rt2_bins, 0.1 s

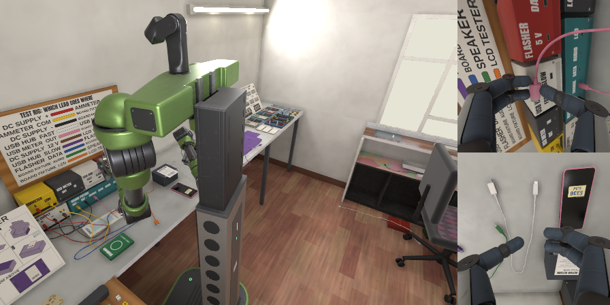R 259 -449 928, 0 0 -100, 18 98 0, 28, tips 0 -23 129, 12 22 130, -12 22 130. L 625 -121 1001, 83 -27 -48, -38 36 -86, 12, tips 0 17 128, 12 -12 130, -12 -12 131. Base. Camera -372 690 1757, 28 -82 -50, -94 -33 2

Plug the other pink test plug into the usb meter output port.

0 128 128 128 128 128 128 198 128 128 128 128 128 128 128 128 128 131 134 127 145 133 111 255 128 128 128 128 128 128 128 128 128 128 128 128
